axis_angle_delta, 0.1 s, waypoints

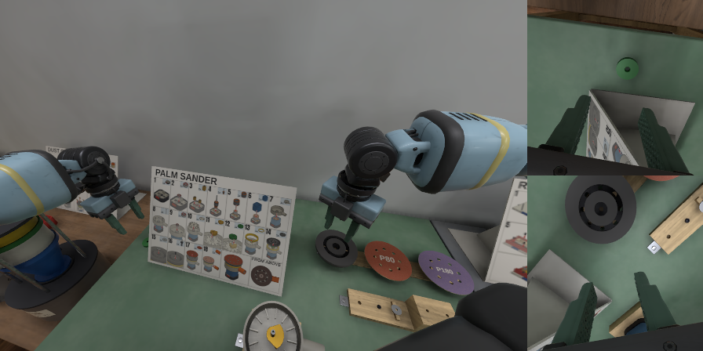R 386 -272 200, 0 0 -100, -89 -47 0, 40. L 625 255 124, -10 -12 -99, 81 -58 -1, 51. Base. Head -16 36. Camera 168 -25 565, 77 -22 -59, -28 -96 0

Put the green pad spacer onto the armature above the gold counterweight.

right position: 3.1 -4.8 -1.8; rotation: -0.10 -0.06 -0.99 5.7
left position: 1.4 -0.3 -6.9; rotation: -0.08 -0.07 0.99 6.0; gripper: 5.0
base: 0.0 0.0 0.0
head: 0.6 0.1
